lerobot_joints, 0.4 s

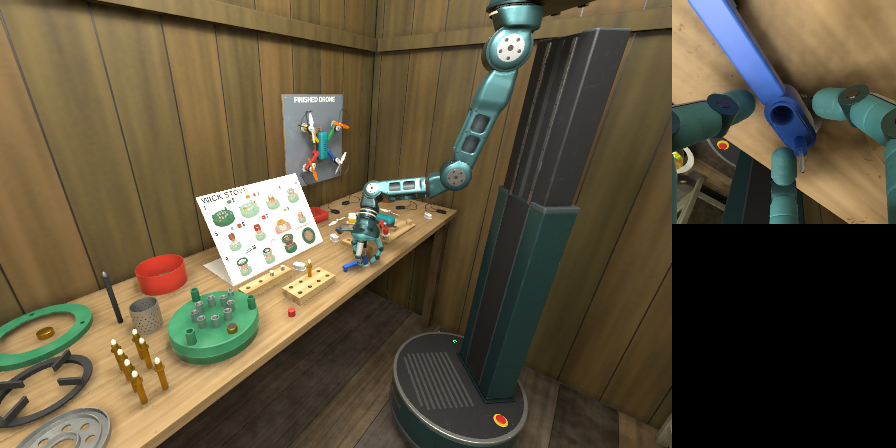R joints 20 6 73 41 -76 90, 416 -51 805, 0 0 -100, -49 -87 0, 43, tips 0 -30 152, 26 15 153, -26 15 152. Torso joints 822. Base. Camera 594 871 1352, -8 -91 -40, -100 8 1
{"j1.pos": 20.5, "j2.pos": 6.3, "j3.pos": 72.7, "j4.pos": 40.8, "j5.pos": -76.1, "j6.pos": 89.7, "grip.pos": 29, "thumb_x.pos": 0.0, "thumb_y.pos": -29.8, "thumb_z.pos": 152.1, "index_x.pos": 25.8, "index_y.pos": 14.9, "index_z.pos": 152.7, "middle_x.pos": -26.1, "middle_y.pos": 15.1, "middle_z.pos": 152.3, "t1.pos": 821.6, "forward.pos": 0.0, "left.pos": 0.0, "turn_left.pos": 0.0}

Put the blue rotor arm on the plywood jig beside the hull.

{"j1.pos": 20.4, "j2.pos": 6.3, "j3.pos": 72.7, "j4.pos": 40.8, "j5.pos": -76.0, "j6.pos": 89.7, "grip.pos": 23, "thumb_x.pos": 0.0, "thumb_y.pos": -25.8, "thumb_z.pos": 152.1, "index_x.pos": 20.8, "index_y.pos": 11.9, "index_z.pos": 152.7, "middle_x.pos": -22.1, "middle_y.pos": 13.1, "middle_z.pos": 152.3, "t1.pos": 821.6, "forward.pos": 0.1, "left.pos": 0.0, "turn_left.pos": 0.0}
